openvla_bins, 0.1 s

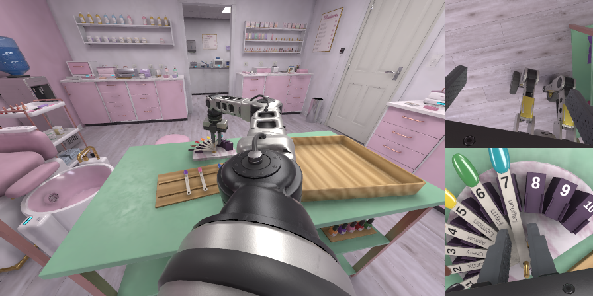R -30 -34 768, 2 80 60, 96 16 -25, 20. L -452 191 -169, 0 86 52, 25 -50 83, 110. Base. Head -76 31. Camera 431, 0 -86 -52

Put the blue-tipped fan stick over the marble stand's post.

128 124 125 128 128 128 60 128 128 128 128 128 128 255 128 128 128 128 128
